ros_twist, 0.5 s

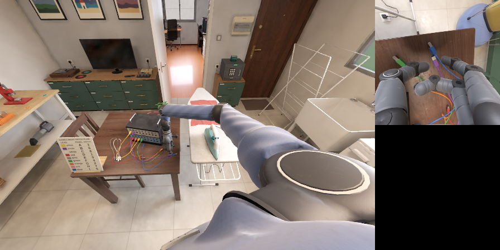R 759 -279 815, -26 8 -96, -71 66 25, 3, tips 0 -30 170, 15 17 178, -15 -25 119. Base. Camera 128 -51 1736, 61 -39 -69, -54 -84 0

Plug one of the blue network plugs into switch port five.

twist: {linear: {x: -0.006, y: -0.015, z: -0.006}, angular: {x: 0.00, y: 0.00, z: 0.00}}
gripper: {position: 0.002}
thumb: {thumb_x: 0.000, thumb_y: 0.000, thumb_z: 0.000}
index: {index_x: 0.000, index_y: 0.000, index_z: 0.000}
middle: {middle_x: 0.000, middle_y: 0.000, middle_z: 0.000}
cmd_vel: {linear: {x: 0.000, y: 0.000}, angular: {z: 0.000}}
